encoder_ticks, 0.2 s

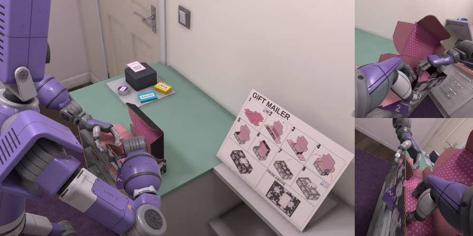R joints 65 43 -65 122 46 -59 3, 395 -25 818, 7 -1 -100, 41 91 1, 46, tips 15 16 124, 21 77 126, 4 78 126, -13 78 122. L joints 77 71 -104 116 43 16 75, 349 95 840, -20 -86 -47, -97 25 -6, 36, tips 15 -21 125, 21 -72 125, 4 -72 125, -12 -72 121. Torso joints 423. Base. Camera -14 -875 1817, 45 63 -64, 82 -57 1
2782,2533,1303,3436,2573,1380,2080,46,15,16,124,21,77,126,4,78,126,-13,78,122,2928,2851,870,3370,2534,2234,2906,36,15,-21,125,21,-72,125,4,-72,125,-12,-72,121,423,0,0,2048

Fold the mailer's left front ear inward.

2774,2534,1295,3422,2565,1386,2073,48,16,14,125,22,76,125,4,78,126,-13,77,122,2878,2848,927,3387,2593,2198,2853,31,15,-25,125,21,-73,125,4,-68,125,-12,-68,121,422,0,0,2048
